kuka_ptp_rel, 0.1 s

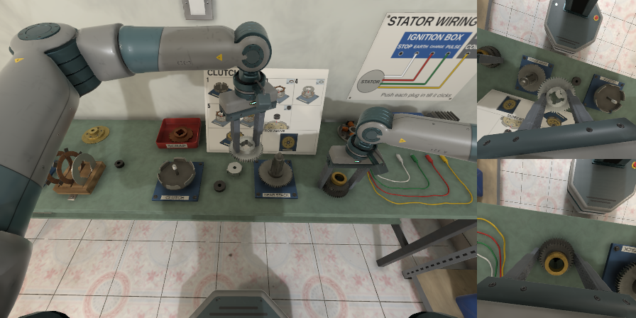R joints 78 60 -94 117 -103 80 -120, 510 -327 774, 0 0 -100, 2 100 0, 89. L joints 95 14 -90 102 -84 91 -67, 540 -23 938, -1 1 -100, -42 91 1, 51. Torso joints 639. Base. Head 0 50. Camera 134 -2 1360, 64 0 -77, 0 -100 0

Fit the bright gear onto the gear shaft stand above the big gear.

R: GRIP(78.2)
L: PTP_REL {A1 0.23, A2 -3.07, A3 0.16, A4 -2.96, A5 0.17, A6 0.18, A7 1.17}
L: GRIP(40.6)
